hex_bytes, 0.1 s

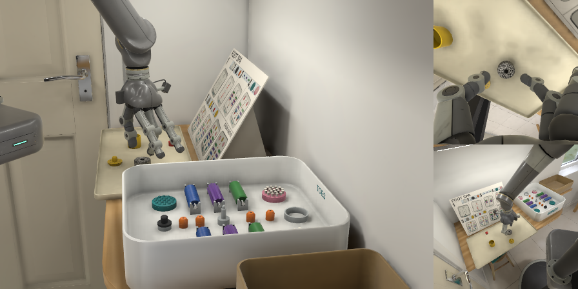R -198 472 1321, 1 100 -1, 67 -2 -74, 61, tips 0 -44 176, 30 125 157, 0 40 178, -30 124 157. Base. Camera 539, 0 34 94, 100 0 0

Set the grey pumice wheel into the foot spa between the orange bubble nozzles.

80380F8687FF7FD81EA9F800800800800800800800800800800800800800800800
